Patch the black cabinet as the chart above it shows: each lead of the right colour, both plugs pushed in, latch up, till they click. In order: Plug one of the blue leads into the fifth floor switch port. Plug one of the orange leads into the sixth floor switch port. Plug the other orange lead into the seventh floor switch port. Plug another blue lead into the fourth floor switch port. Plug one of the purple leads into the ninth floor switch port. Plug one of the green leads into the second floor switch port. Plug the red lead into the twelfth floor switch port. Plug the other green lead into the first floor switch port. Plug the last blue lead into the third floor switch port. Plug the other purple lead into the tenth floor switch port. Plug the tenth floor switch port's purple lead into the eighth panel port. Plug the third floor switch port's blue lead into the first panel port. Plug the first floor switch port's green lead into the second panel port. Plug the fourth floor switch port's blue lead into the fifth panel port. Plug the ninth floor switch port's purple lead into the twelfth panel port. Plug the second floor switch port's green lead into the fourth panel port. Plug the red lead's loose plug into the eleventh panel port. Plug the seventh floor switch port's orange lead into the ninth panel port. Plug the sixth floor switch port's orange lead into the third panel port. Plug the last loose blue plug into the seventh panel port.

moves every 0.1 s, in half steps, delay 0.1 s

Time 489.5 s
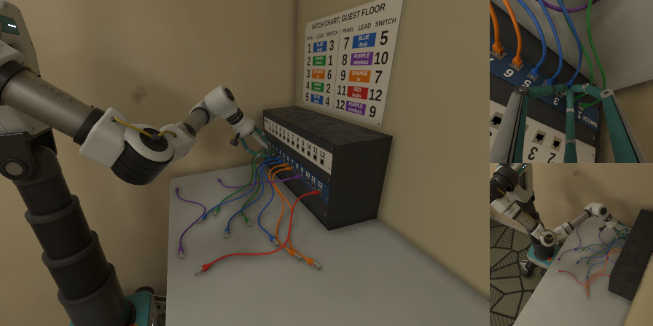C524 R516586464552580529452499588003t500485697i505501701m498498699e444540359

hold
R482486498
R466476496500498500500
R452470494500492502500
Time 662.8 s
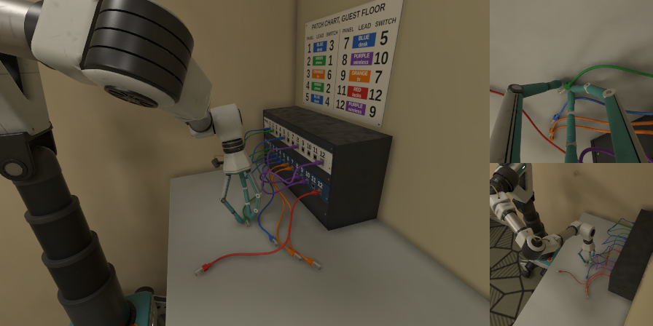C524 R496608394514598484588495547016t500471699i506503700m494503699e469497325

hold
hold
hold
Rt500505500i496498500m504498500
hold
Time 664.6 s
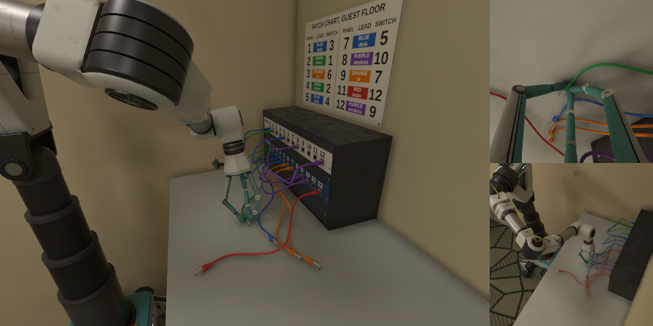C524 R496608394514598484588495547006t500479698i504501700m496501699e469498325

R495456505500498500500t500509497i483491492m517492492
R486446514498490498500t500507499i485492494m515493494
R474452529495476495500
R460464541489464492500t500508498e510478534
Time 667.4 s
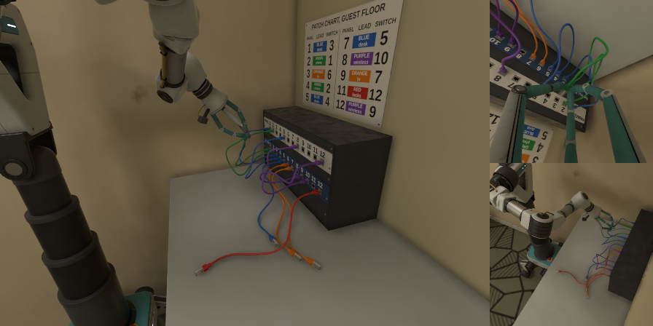C524 R498559450552577537449493586007t500479699i504501700m496501700e473466342

R594516524500478500500
R578520522
R562522520e502514514
R541518513e500512514
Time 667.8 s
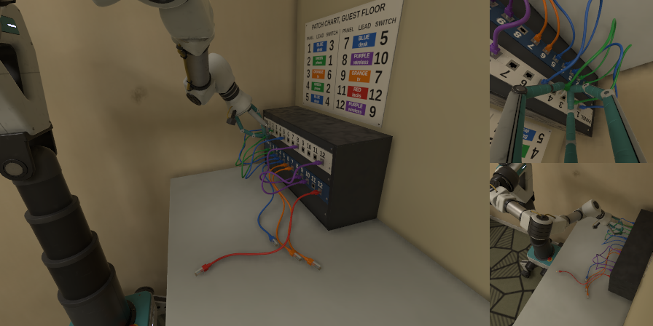C524 R514563455547577542439493579007t500479699i504501700m496501700e473467342

Re501508508
R506504503
hold
hold
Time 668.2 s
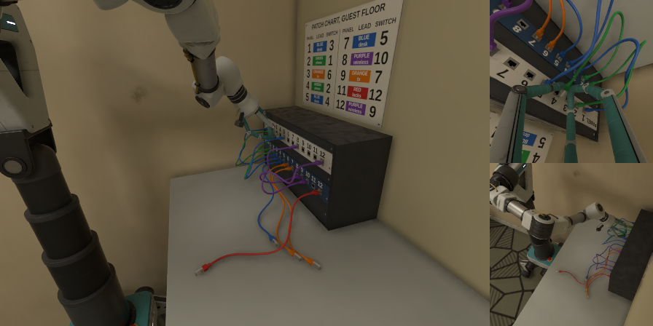C524 R518564455547577543439493579007t500479699i504501700m496501700e473468343

hold
R505496505501502510500
R511494506501506520500
R513492506502506518500
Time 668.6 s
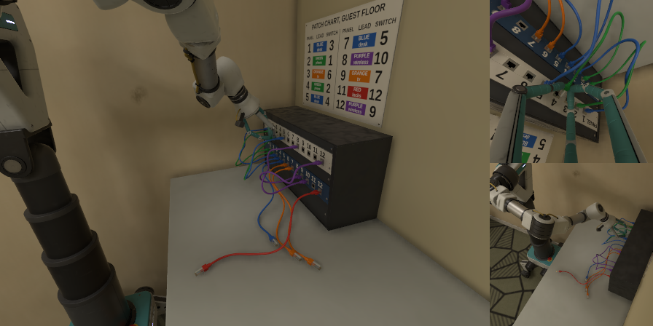C524 R518564456544579542441490580007t500479699i504501700m496501700e473467344

R510496503
R506502497499502504500
R505506493
hold
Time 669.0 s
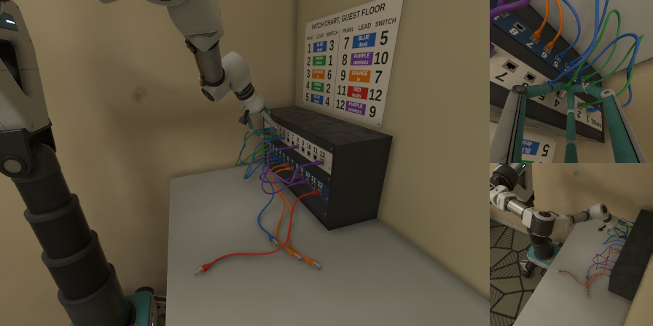C524 R520565456541581542443487581007t500479699i505501700m497501700e473465345

hold
Rt500508498i482491492m515491493
Rt500510498i480490491m517490492
Rt500511497i478489490m519489491
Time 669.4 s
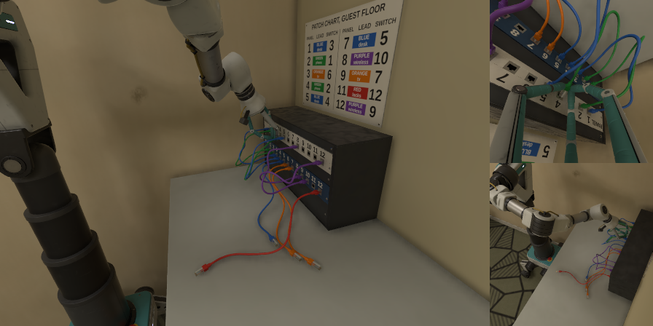C524 R520565455541581542443487581006t500480698i505501700m497501700e473465345

hold
R500502500500502502500
R498502498499506504500
R500498500496510512500m519489490e498492512
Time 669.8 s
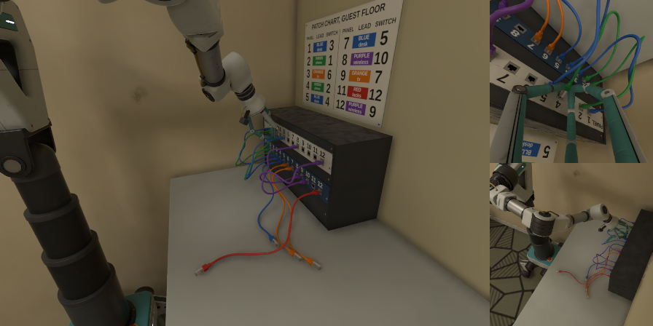C524 R520565455541582541444487582006t500480698i505501700m497501700e473465345

R505492505491516523500e496490528
R505488509490518527500
R500490512493522519500
R498488514499524510500m518489491
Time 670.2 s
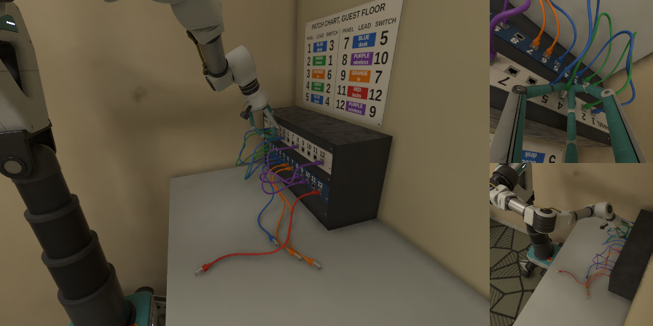C524 R521564456533588534454484587006t500480698i506501700m498501699e472463350

R500486514501528504500
R502484512502526502500
R504486513500516500500
hold
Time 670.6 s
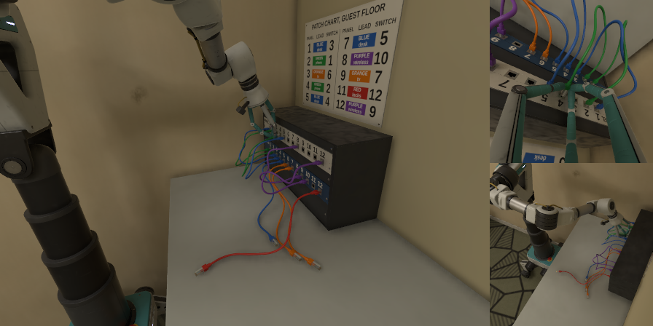C524 R520563457535589530466483593006t500480698i506500700m499501699e472463353

R507494509501504494500
R507494507501504492500
R509494507501506492500
R509494507501506494500
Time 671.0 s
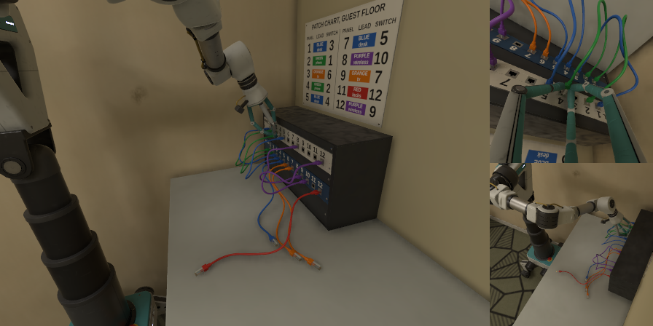C524 R521562457538588528469483594006t500479698i507500700m499500699e472463355

hold
hold
hold
hold
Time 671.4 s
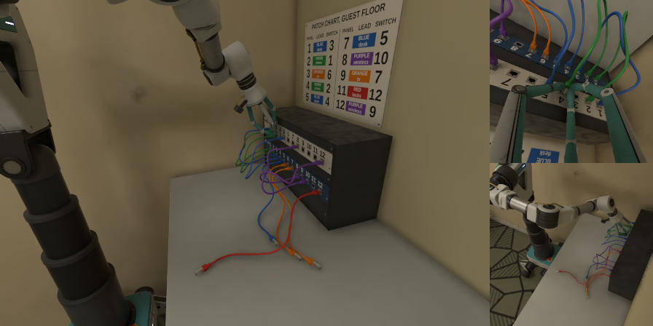C524 R521562457540588527471484594007t500479698i507500701m500499698e472463355

R494498501501498496500
R482498498501496496500
R478500495501488496500
R481504493501478496500
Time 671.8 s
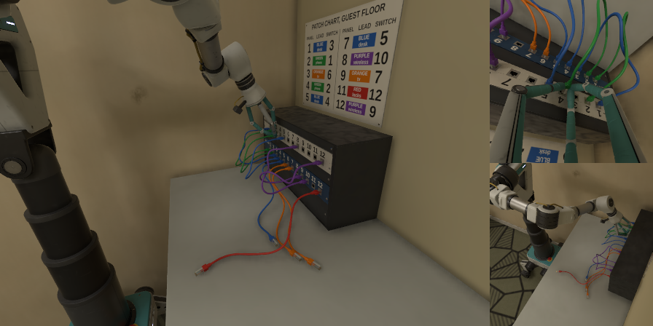C524 R520562457541587528469484594006t500480698i507500701m499499699e472463354

R485506490501470494500e504498468
R489508491501464492500
R491506491501468492500
R493506493501474494500
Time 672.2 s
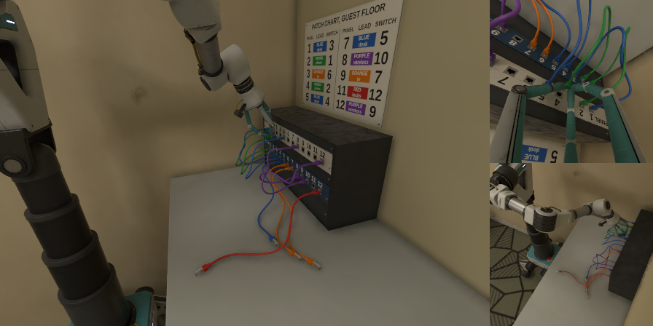C524 R518563456538585536451485586006t500480698i507500701m499499699e473463348

hold
R496500499
R496498501500498500500
hold
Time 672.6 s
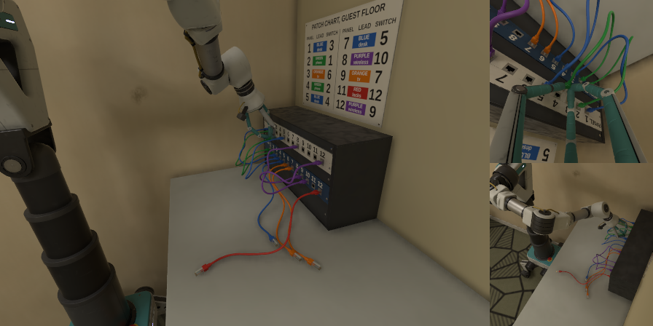C524 R518564455537585539446486583006t500480698i507500701m499499699e473463346

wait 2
R478490497
R455482490500502498500
R424478482503510494500
R400478475505520491500
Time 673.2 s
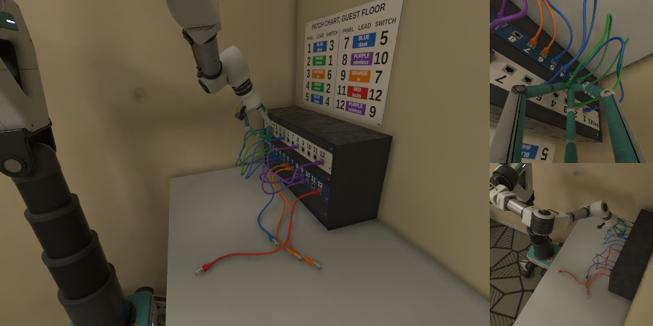C524 R513562454537584539446486583006t500480698i507500701m499499699e473462343

R385482473508530487500e503524474
R383486471510536485500e501530496
R395494468508542487500
R414506466505544493500
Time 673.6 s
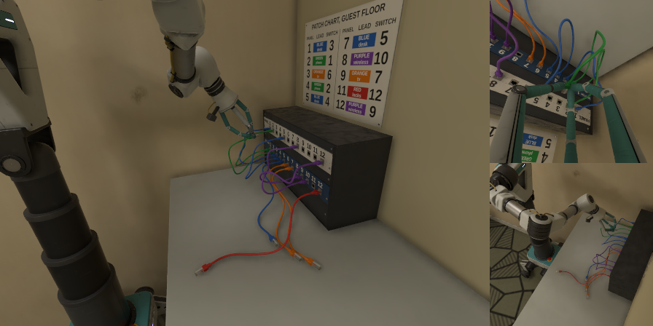C524 R498559449548580536457486589006t500480698i507500701m499499699e473465340

R436516463502546498500
R453526462500548502500
R461532461499548506500
R465534461499548506500
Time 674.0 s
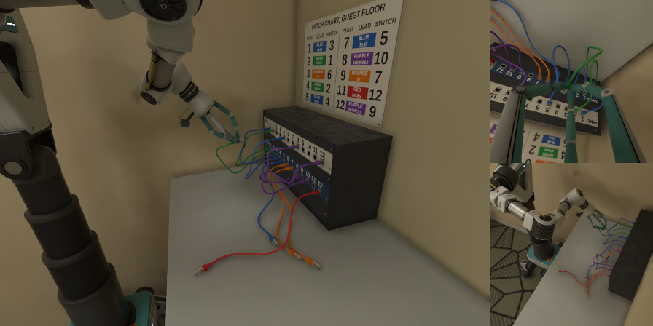C524 R487562442558578524482484597006t500480698i507500701m499499699e473472346

R465534461499548508500e497534524
R467532461501548506500
R467532461501548506500
R467534459501546506500
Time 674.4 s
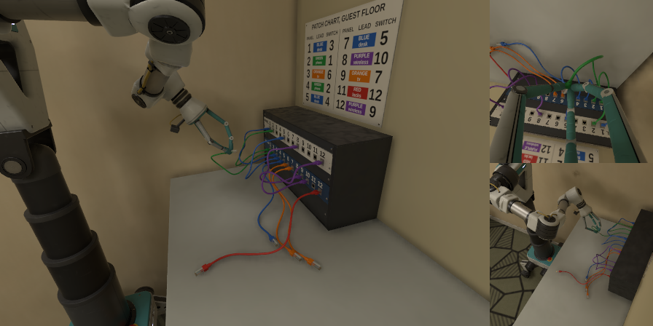C524 R481568433559581505514484598006t500480698i507500701m499499699e472480351

R471534460501546506500
R473534460501548506500
R477532463501548506500e494540503
R482532465501548504500e494534503
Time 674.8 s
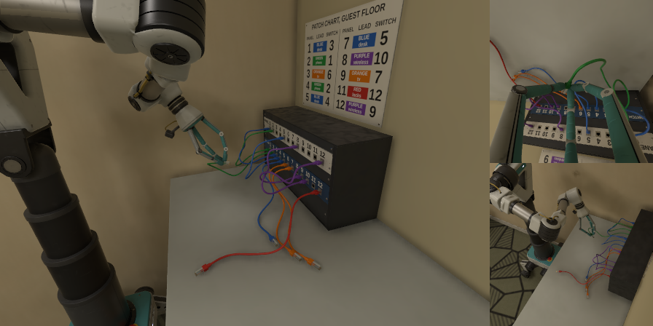C524 R476575425555583490541484590006t500480698i507500701m499499699e471488353

R490530468501546504500
R498530469500548502500
R504530472500548502500
R508530473500548502500e497512506
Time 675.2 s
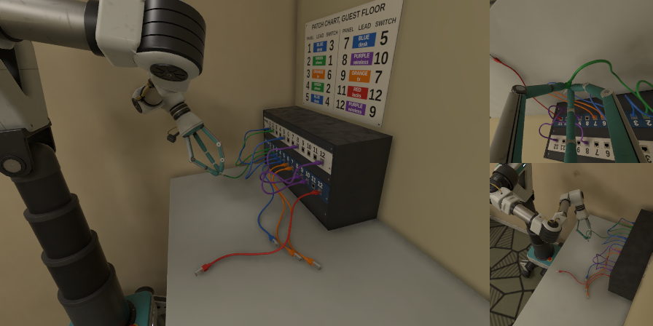C524 R474580419549584478562484577006t500480698i507500701m499499699e470492353

R512530473500546502500e501494508
R514528474500546502500e499500506
R514528474500548502500e496514499
R512530473500548502500e495524493
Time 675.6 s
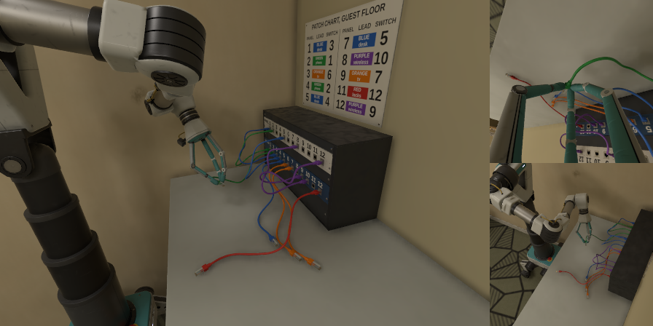C524 R476586412538585464583486554006t500480698i507500701m499499699e469495355

R512530471500548502500e497516494
R512530471500546502500e500498498
R514528472502546502500e502494500
R514528472502548502500
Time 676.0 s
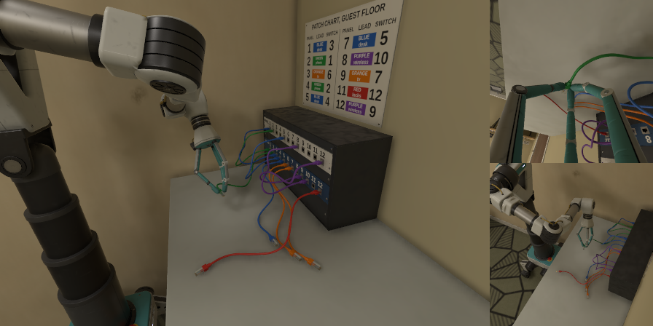C524 R478591407525585454595487528006t500480698i507500701m499499699e469496355

R514530470502548502500
R512532469502546502500
R512540473502540502500
R509550481500530500500
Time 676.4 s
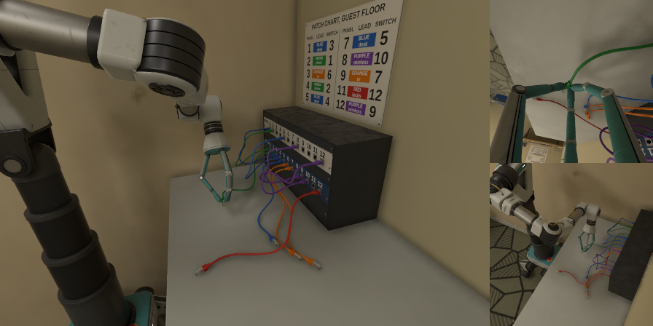C524 R479596402512586450599488504006t500480698i507500701m499499699e469498353

R504552488500518500500
R499546496
R498528500
hold
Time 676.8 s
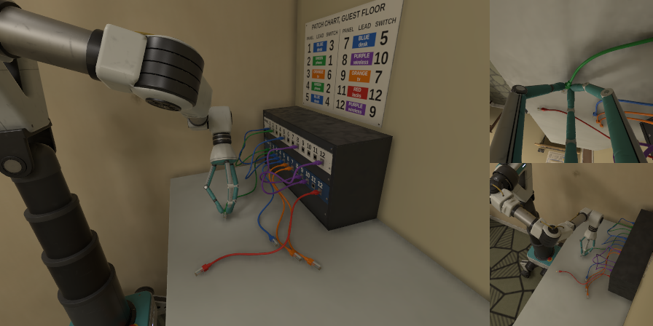C524 R480605399505586449599489490006t500480698i507500701m499499699e467504353

hold
hold
hold
Rt500494500i499503499m495504501
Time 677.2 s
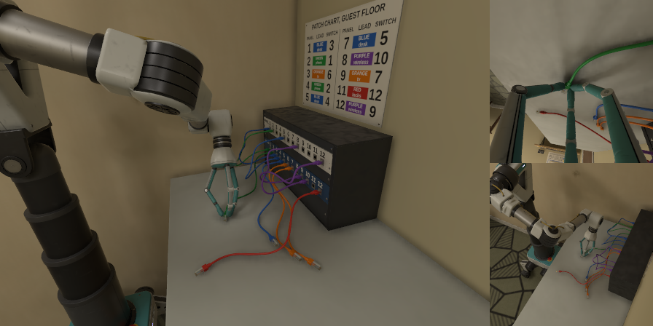C524 R480607399505586450599489490006t500480698i507500701m499499699e467505353

hold
hold
Rt500497500
Rt500498501
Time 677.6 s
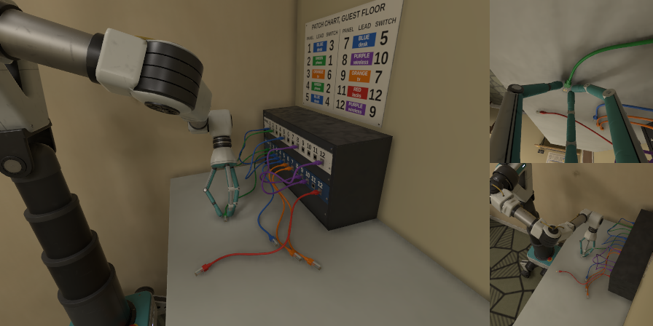C524 R480607399505586450599489490014t500473698i506503700m494503700e467505353

hold
Rt500499501
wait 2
R498478500
R498460500e509474489
R499446496506496501500
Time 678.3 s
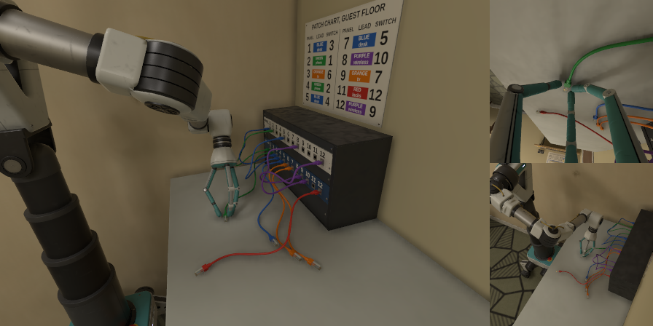C524 R480605399505586450599488490016t500471699i506503700m494503700e467504352

R495448489514490502500
R496456481522484505500
R495464475528480506500
R497470473531478506500
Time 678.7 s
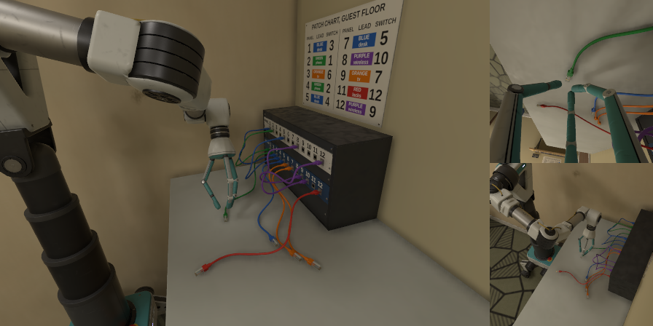C524 R480598397507590457599491496016t500471699i506503700m494503700e470498341

R497472473531478506500
R497478477525482507500
R498482484519486507500
R499488494512492504500
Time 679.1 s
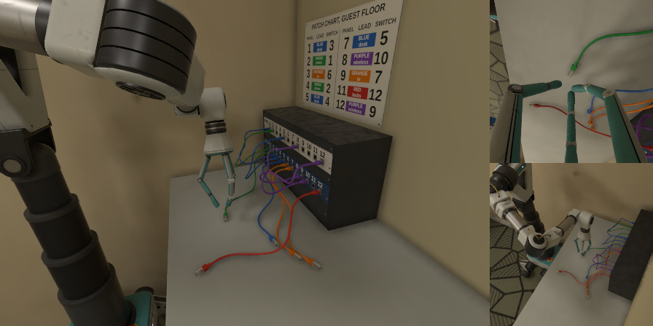C524 R480594394507596475600494507016t500471699i506503700m494503700e469495325

hold
hold
hold
hold
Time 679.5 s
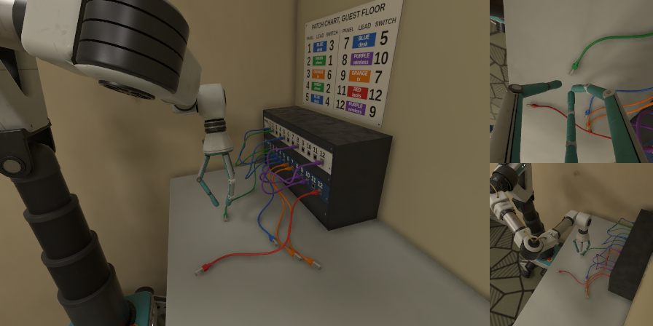C524 R480593394507597479599495509016t500471699i506503700m494503700e469494322

hold
R497508510500492500500
R495520520500482500500
R494536531502472500500e501512522
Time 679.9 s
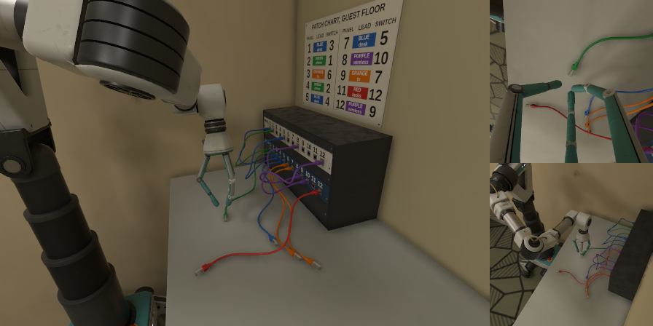C524 R480594395507597479599495513016t500471699i506503700m494503700e469495324

R495546536502468500500
R496550532502472500500
R495548522500480498500
R496532512
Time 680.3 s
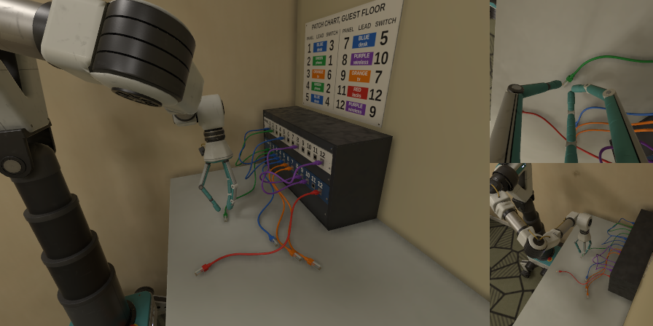C524 R480603400510598481596495529016t500471699i506503700m494503700e469498329

R497516506
R498504502502498500500
hold
hold
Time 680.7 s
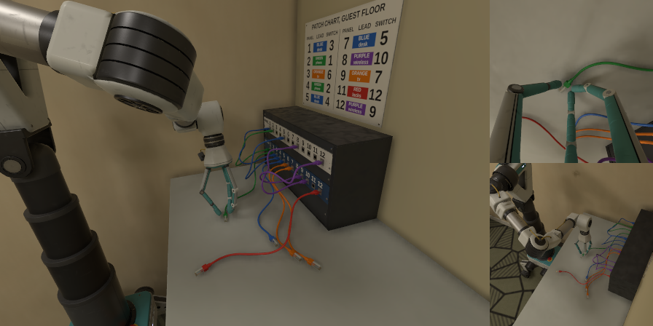C524 R480605401511598482595495531016t500471699i506503700m494503700e469500329

hold
R498504502
R497512504
R497516504
